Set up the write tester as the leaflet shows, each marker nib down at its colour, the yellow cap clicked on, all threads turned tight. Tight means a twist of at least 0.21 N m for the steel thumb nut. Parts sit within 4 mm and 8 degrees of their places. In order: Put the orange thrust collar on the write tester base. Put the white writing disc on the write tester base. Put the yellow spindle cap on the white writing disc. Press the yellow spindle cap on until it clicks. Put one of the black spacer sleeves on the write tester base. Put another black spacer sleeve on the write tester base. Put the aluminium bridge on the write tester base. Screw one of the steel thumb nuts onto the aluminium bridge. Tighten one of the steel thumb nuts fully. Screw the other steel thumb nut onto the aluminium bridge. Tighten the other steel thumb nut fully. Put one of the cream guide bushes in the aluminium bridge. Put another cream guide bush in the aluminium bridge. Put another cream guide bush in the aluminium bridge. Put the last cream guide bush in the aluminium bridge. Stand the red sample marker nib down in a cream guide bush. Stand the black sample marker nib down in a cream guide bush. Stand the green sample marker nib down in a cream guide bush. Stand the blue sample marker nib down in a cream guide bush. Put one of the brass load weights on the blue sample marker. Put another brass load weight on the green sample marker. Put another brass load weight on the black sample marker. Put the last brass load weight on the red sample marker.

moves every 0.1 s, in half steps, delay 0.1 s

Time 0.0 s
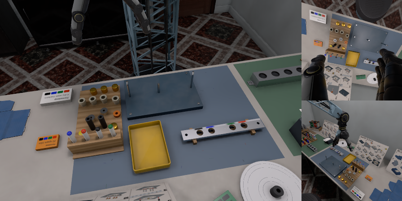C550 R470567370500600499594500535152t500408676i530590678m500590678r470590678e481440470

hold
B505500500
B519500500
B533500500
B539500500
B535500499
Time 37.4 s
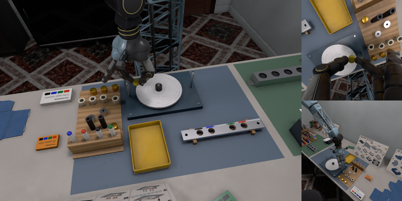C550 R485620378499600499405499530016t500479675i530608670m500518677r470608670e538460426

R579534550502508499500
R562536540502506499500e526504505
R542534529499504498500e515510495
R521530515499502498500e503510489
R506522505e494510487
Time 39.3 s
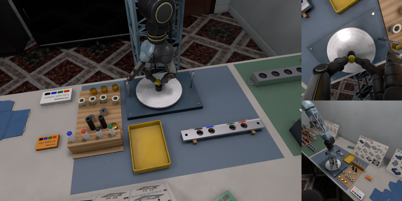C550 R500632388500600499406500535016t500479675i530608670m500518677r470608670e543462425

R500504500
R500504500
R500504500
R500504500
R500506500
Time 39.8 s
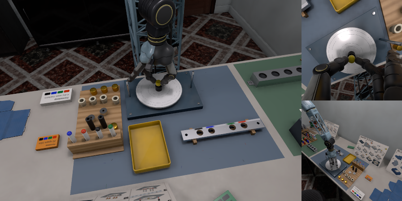C550 R500634388500600499406500535016t500479675i530608670m500518677r470608670e542463424

R500506500
hold
hold
Rm500489496
Rt500504499m500495499
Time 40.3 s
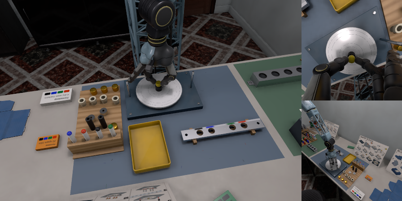C550 R500634388500600499406500535016t500479675i530608670m500518677r470608670e542464424

Rt500499500m500499500
Rm500500499
Rt500499500m500500499
R500498500t500499500m500501500
R500484500t500498500m500502500
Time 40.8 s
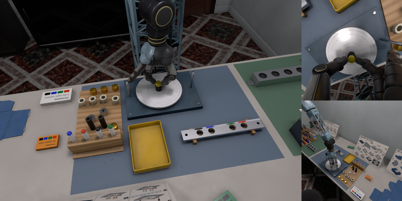C550 R500634388500600499406500535020t500477675i530608670m500520677r470608670e542463424

R504470499t500496500m500504500
R519468492499500498500
R532478488499500496500t500497500i500508494m500503500r500508494
R528494488499500496500t500498500i500511492m500503501r500511492
R517508493t500498500i500508494r500508494
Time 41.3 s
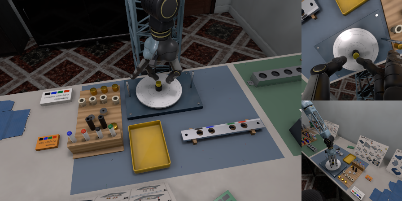C550 R506628386502600498406502535028t500473676i530612667m500525677r470612667e545460429

R506510498
R502504499i500505496r500505496
hold
Ri500505496r500505496
Ri500505495r500505495
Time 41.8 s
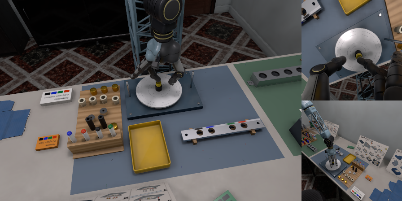C550 R506630386502600498406502535031t500472676i530620661m500526678r470620661e545461428

R500504500i500505495r500505495
R500506500
R500508500i500503497r500503497
R500508500
R500508500i500503497r500503497
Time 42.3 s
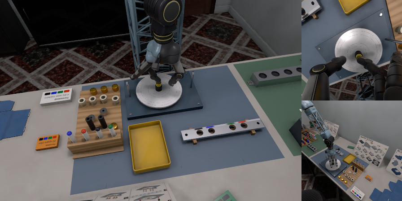C550 R506631385502600498406502535030t500472676i530619662m500525677r470619662e545461427

R500510500i500503497m500502501r500503497
Ri500503497r500503497
Ri500503497m500503502r500503497
Ri500504496r500504496
Rm500504502
R500504500t500499500i500506495m500505502r500506495
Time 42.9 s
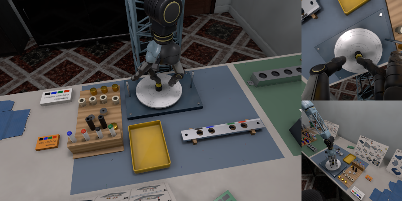C550 R506631385501600498406502535029t500472676i530615665m500524677r470615665e545462427

R500490500m500506503
R493472496
R470460482499502498500i500505496m500502501r500505496
R444458466502506499500i500505496m500498499r500505496
R426470455502508501500i500505496r500505496
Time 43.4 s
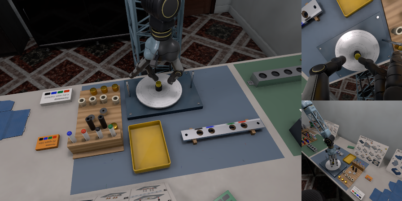C550 R502625383502600498407503536035t500471676i530620662m500530679r470619662e544459429

R419482451503506503500i500504496m500498499r500504496
R414490448501506504500
R411496447501508502500
R411502447501508502500e469540451
R414504448501508502500e471544450
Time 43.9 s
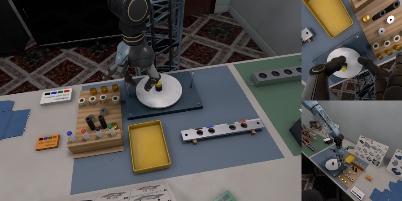C550 R479621369500600500410500543033t500471676i530624657m500528678r470624657e537468418

R414508448501508504500
R414510448499508504500
R417516452499508502500
R424518454499506502500
R439524462499504502500
